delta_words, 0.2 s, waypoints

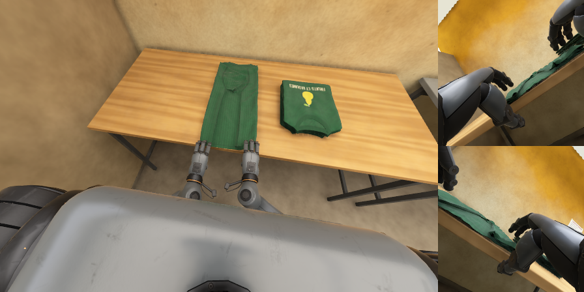R 130 622 301, 12 65 75, 10 -76 64, 75, tips 16 1 123, 28 92 125, 6 93 125, -17 93 121. L -59 628 298, 13 63 77, -11 78 -62, 75, tips 17 -1 124, 28 -92 125, 6 -93 125, -17 -93 121. Base. Head 9 62. Camera 642, 0 88 47, 100 0 0

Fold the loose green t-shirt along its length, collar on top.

R right 0t500500500i500500500m500500500r500500500 L left 8 up 5 away 13 tipnear 1 close 1t500500500i500499500m500500500r500500500
